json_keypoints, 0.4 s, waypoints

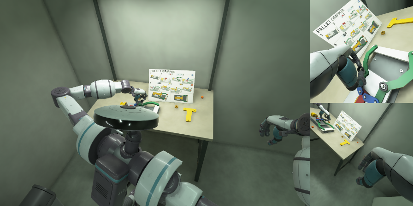R 528 -500 385, 0 0 -100, 81 59 0, 28, tips 22 33 153, 34 82 155, 9 82 154. L 651 421 85, 0 -1 -100, -98 18 0, 8, tips 24 -37 133, 26 -76 135, 9 -56 79. Base. Camera -159 -375 1075, 58 46 -67, 58 -81 -6
{"right": {"points": [527.8, -500.2, 504.8, 508.1, -513.8, 384.7, 547.3, -485.3, 384.9], "thumb": [21.5, 33.1, 153.4], "index": [34.0, 81.8, 154.6], "middle": [9.1, 82.1, 154.4]}, "left": {"points": [650.3, 422.2, 205.2, 636.5, 423.9, 85.2, 664.5, 418.8, 85.3], "thumb": [24.1, -37.2, 132.8], "index": [26.5, -76.0, 134.8], "middle": [8.7, -56.1, 79.0]}, "base": [0.0, 0.0, 0.000]}

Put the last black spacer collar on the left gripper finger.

{"right": {"points": [528.1, -500.0, 504.5, 508.2, -513.7, 384.5, 547.7, -485.0, 384.6], "thumb": [21.7, 33.5, 153.1], "middle": [9.0, 82.2, 154.4]}, "left": {"points": [650.4, 421.8, 189.0, 640.9, 422.7, 69.0, 660.6, 419.1, 69.0], "thumb": [24.6, -42.8, 130.9], "index": [27.5, -71.6, 133.6], "middle": [8.7, -56.2, 79.0]}}
